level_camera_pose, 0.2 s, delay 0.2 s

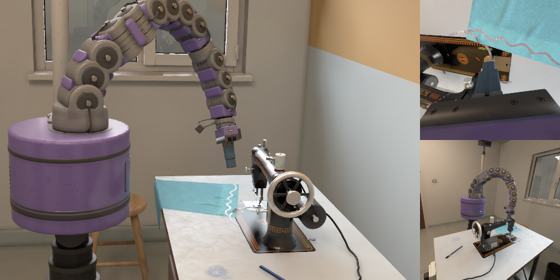R 89 594 2008, 18 94 -30, -28 34 90, 0. Base. Camera 1495, 1 25 97, 100 -3 0
R522649752518594470472534590000 B500500500

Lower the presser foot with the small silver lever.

R538642761508590457484544589000 B500500501
